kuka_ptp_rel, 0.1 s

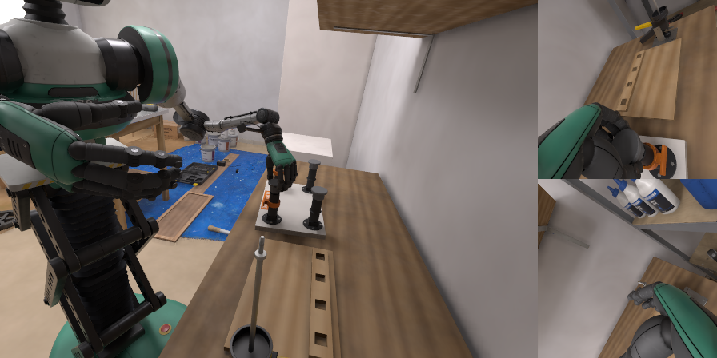R joints 17 16 -4 134 51 -71 94, 458 -52 410, 17 99 -3, 91 -17 -39, 96, tips 15 -12 123, 21 106 124, 4 106 125, -13 107 122, -28 104 102. L joints -23 39 35 121 65 -75 -26, 358 404 148, 0 0 -100, -92 39 0, 34, tips 16 -23 124, 21 -73 125, 4 -70 125, -12 -66 121, -27 -69 109. Torso joints 318. Base. Camera 748 -215 503, -51 75 -42, 80 59 9

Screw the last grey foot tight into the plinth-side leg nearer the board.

R: PTP_REL {A1 -0.04, A2 0.01, A3 0.02, A4 0.07, A5 0.00, A6 -0.01, A7 0.01}
L: PTP_REL {A1 2.80, A2 3.74, A3 -2.77, A4 -4.87, A5 6.65, A6 -3.43, A7 -11.05}
L: GRIP(18.9)
